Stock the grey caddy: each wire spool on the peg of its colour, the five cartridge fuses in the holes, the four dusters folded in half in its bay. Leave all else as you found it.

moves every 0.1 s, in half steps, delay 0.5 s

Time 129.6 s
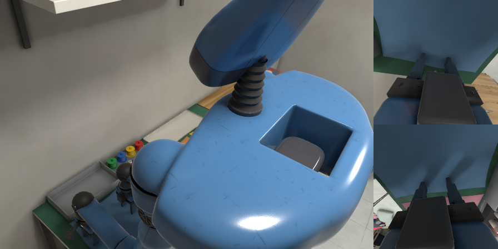C536 R455774459500600500422500562050e534716446 L423774420500600500579500438050e483719368

hold
hold
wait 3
R499506502500500500490 L502506501500500500490
hold
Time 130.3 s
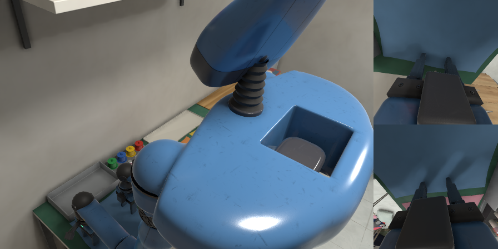C536 R455774459500600500422500562050e534716446 L423774420500600500579500438050e483719368

R499506502500500500497 L500506500501500498497
hold
R499506502500500500490 L500506500500500500490
hold
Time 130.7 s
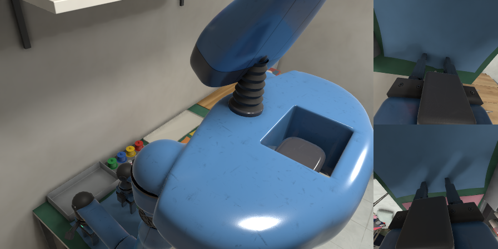C536 R455774458500600500422500562036e534716446 L423774420500600500579500438036e484719368

hold
hold
R500506500500500500490 L500506500501500498490
hold
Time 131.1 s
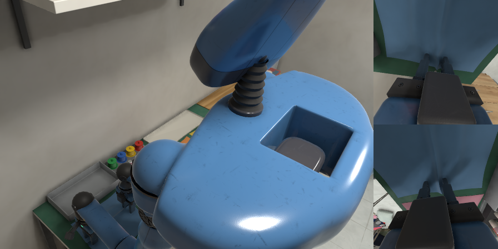C536 R455774459500600500422500562025e534716446 L423774420500600500579500438025e484719368

hold
hold
R499504502500500500492 L500506500500500500492
hold
R502506501500500500497
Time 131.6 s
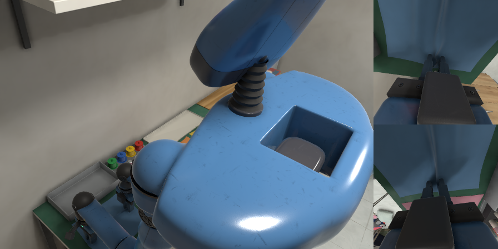C536 R455774458500600500422500562017e534716446 L423774420500600500579500438016e484719368

hold
hold
hold
hold
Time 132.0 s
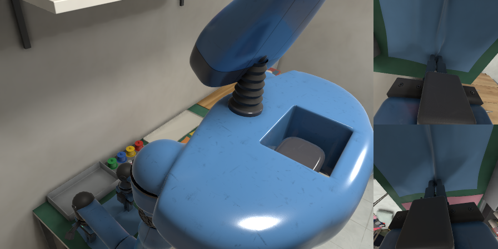C536 R455774459500600500422500562009e534716446 L423774420500600500579500438007e484719368

R502504499
hold
hold
hold
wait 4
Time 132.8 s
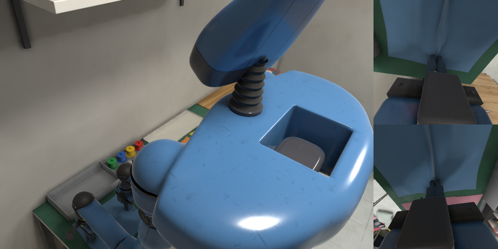C536 R455774459499600501422499562003e534716446 L423774420500600500579500438007e484719368

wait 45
R502496499 L498496499
R502486499 L498486499
R500474500 L499474502500500500495
R500466500 L500466500
R502464501 L500464500
R500464500 L500464500
R498464501 L500464500502500501500
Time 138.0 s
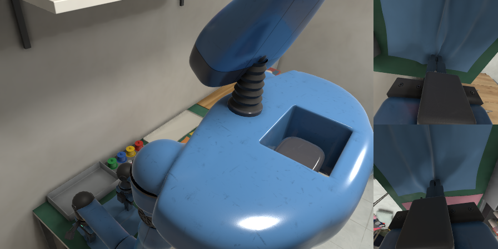C536 R455773459500600500422500562003e534716446 L423774420500600500579500438005e484719368

R495462503501500502500 L498462501503500503500
R495460505505500505500 L495462503505500505500
R492460506508500508500 L495460505506500508500
R490460508508500510500 L492460506508500510500
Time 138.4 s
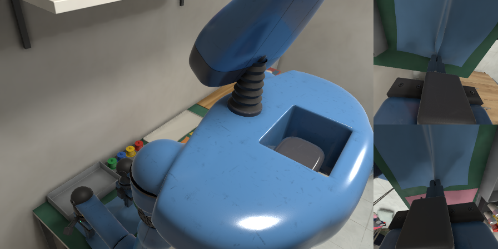C536 R455766459500600500422500562003e534716446 L423766420500600500579500438002e483719368

R489460510508500510500 L492460508507500512500
R487460511510500511500 L490460508507500512500
R487460511510500511500 L490460508508500510500
R485460511510500511500 L487460511510500511500
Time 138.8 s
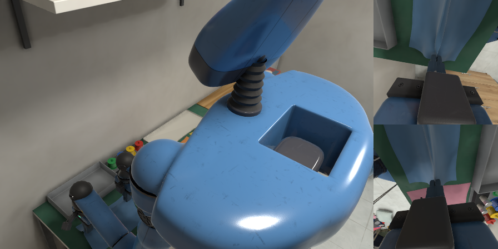C536 R454758459497600503422496562003e533716446 L422758421497600504579505438002e483719368

R482460514509500513500 L482460514510500511500
R479458517509500513500 L479458515509500513500
R477458519509500513500 L477458519511500513500
R474460520509500513500 L474462520509500513500
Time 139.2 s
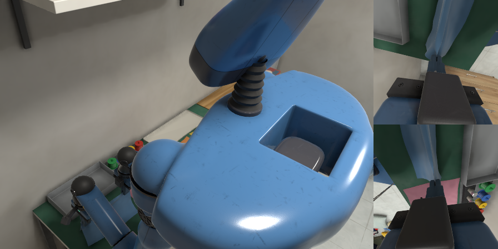C536 R451749462488599509422485561003e533716445 L420749422488599509578515439002e484719368

R474464520510500511500 L472464520509500513500
R477472519508500508500 L477470519508500510500
R479480515506500508500 L479478517506500508500
R482486514505500505500 L481486516505500505500
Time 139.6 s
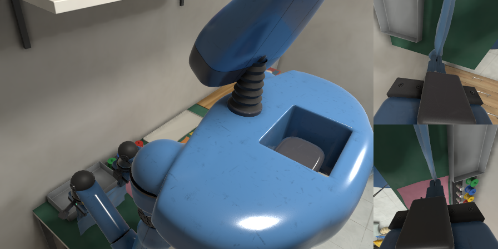C536 R447739465479596516424474560003e532715445 L416740425479596516576526440002e482719369

R482490514505500505500 L484492514503500505500
R484494512 L484496512503500503500
R489496512501500502500 L485496511503500503500
R490498508501500502500 L490496508
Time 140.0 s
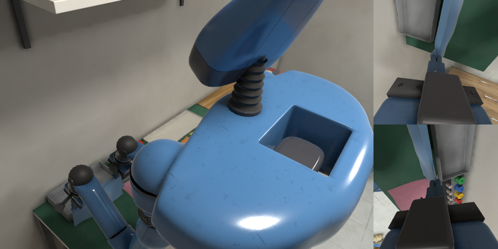C536 R442732469472593522427464558003e529714446 L411732430472593522573536442002e480718371

R492498506 L493496504501500502500
hold
L500500500
hold
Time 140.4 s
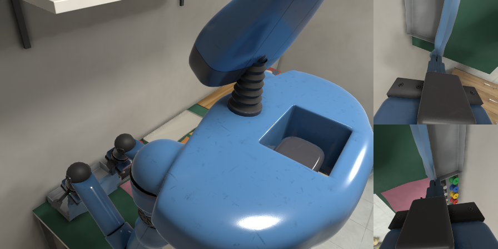C536 R438731472469592524428461557003e527713447 L407731433469592525572540443002e478717373

hold
hold
hold
L501500502
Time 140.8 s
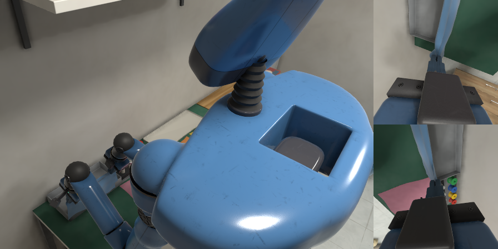C536 R437730473468592525428460557003e526712447 L406730434468591526572541444002e477717374

R501500502
hold
hold
hold
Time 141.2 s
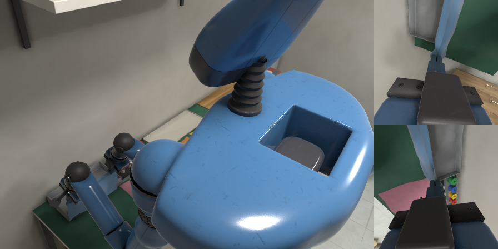C536 R437730473468591525428460557003e526712447 L406730434468591526572541444002e477717374

hold
hold
hold
hold
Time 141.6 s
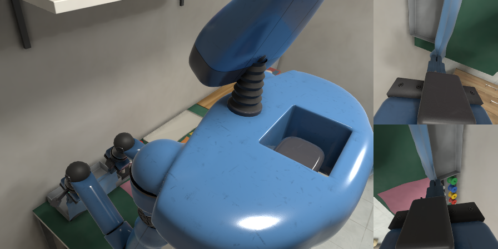C536 R437730474468591525428460557003e526713447 L406731434468591526572541444002e477717374

hold
hold
hold
hold
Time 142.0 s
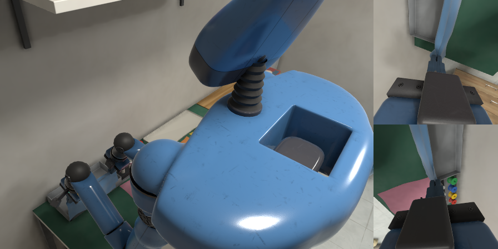C536 R437730474468591525428460557003e526713447 L406730434468591526572541444002e477717374

hold
hold
R499498502 L499498502
R495498513501500502500 L495498513
R489498528503500503500 L489498528501500502500
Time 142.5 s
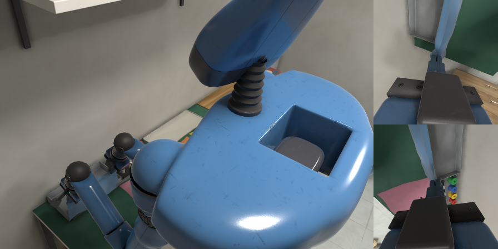C536 R437730474468591525428460557003e526713447 L406730434468591526572541444002e477717374

R484498539503500503500 L483496541503500505500
R480498546503500505500 L479496548505500505500
R475498549505500505500 L475498549505500505500
R470496550505500505500 L471498548505500505500
R467496545505500505500 L467496545505500505500
R465498540505500505500 L465498540505500505500
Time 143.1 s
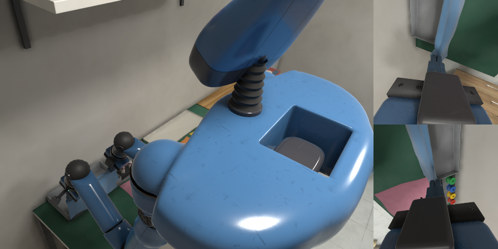C536 R435730476467591526429458556003e525712448 L405730437467591526571542444002e475716376

R462504535503500505500 L464504536505500505500
R460510533503500505500 L460510533505500505500
R461518531505500505500 L458518533503500505500
R461524531505500505500 L459524531503500505500
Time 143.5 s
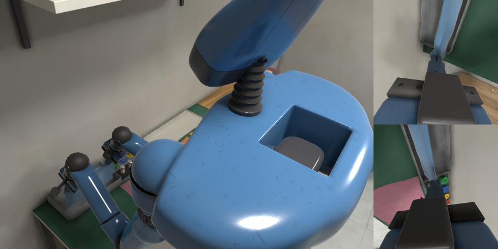C536 R430730487464589529430454555003e522710452 L399730448464589529570546445002e471714381

R464526528 L464524528503500505500
R467522524501500502500 L469522525503500503500
R472516522 L474516522
R478514519 L477514517
